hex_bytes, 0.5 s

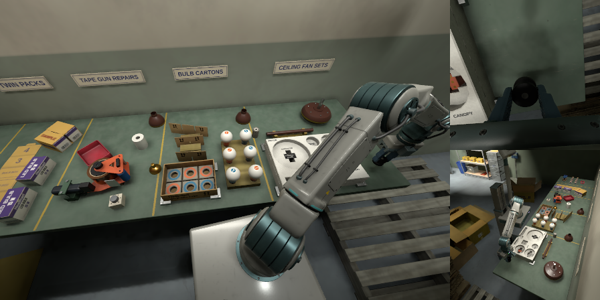R 655 586 416, -1 100 1, 100 1 0, 38. Base. Camera 668, 0 79 62, 100 0 0

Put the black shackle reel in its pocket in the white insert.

B173B66BC7F6807701ABC800800800
